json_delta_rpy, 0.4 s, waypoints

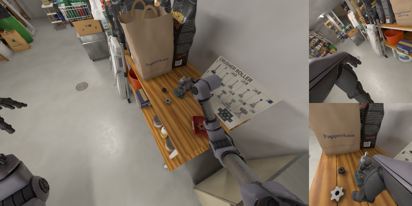R 597 -375 142, 20 43 -88, 83 -55 -8, 34, tips 14 12 124, 23 80 125, 5 43 74, -11 40 66, -27 38 59. L 592 424 310, 0 0 -100, -100 0 0, 96, tips 15 12 123, 26 -105 124, 5 -106 125, -16 -106 122, -40 -102 103. Base. Camera 226 -25 682, 52 -20 -83, -36 -93 0

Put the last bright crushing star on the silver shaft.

{"right": {"position": {"x": 19.2, "y": 63.0, "z": -96.6}, "rotation": {"roll": 0.0, "pitch": 0.2, "yaw": 2.1}, "thumb": {"thumb_x": 0.5, "thumb_y": 1.4, "thumb_z": 0.0}, "index": {"index_x": -0.1, "index_y": -0.9, "index_z": 0.0}, "middle": {"middle_x": 0.0, "middle_y": 0.1, "middle_z": 0.0}, "ring": {"ring_x": -0.2, "ring_y": 0.0, "ring_z": -0.8}, "little": {"little_x": 0.0, "little_y": 0.0, "little_z": 0.1}}, "left": {"position": {"x": -0.1, "y": 0.1, "z": -0.2}}, "base": {"forward": 0.0, "left": 0.1, "turn_left": 0.0}}
